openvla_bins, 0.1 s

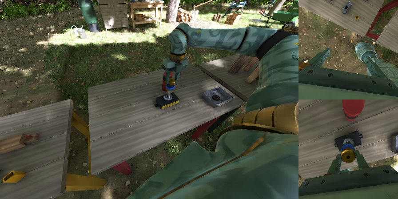R 123 -106 547, 0 66 75, 96 -22 19, 43. L -534 169 -36, 0 66 75, 83 -42 37, 110. Base. Head -34 49. Camera 531, 0 -66 -75

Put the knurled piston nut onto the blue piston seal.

128 130 130 128 126 126 70 128 128 128 128 128 128 255 128 128 128 128 128
